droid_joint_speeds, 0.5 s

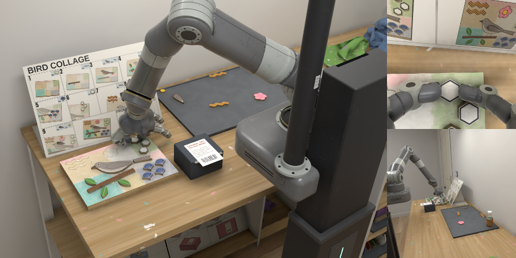R joints -69 50 -33 115 8 11 132, 528 268 31, 40 -14 -91, -14 -99 10, 20, tips 0 -25 158, 30 110 168, 0 19 160, -30 109 169. Torso joints 849. Base. Camera -720 960 1136, 64 -48 -60, -58 -81 3

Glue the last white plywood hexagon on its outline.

[0.00, 0.01, 0.00, -0.01, 0.00, 0.00, 0.00, 0.84, 0.000, -0.011, 0.001, 0.000, 0.000, 0.000, 0.000, 0.015, 0.004, 0.000, 0.000, -0.001, 0.000, 0.000, 0.000, 0.000]
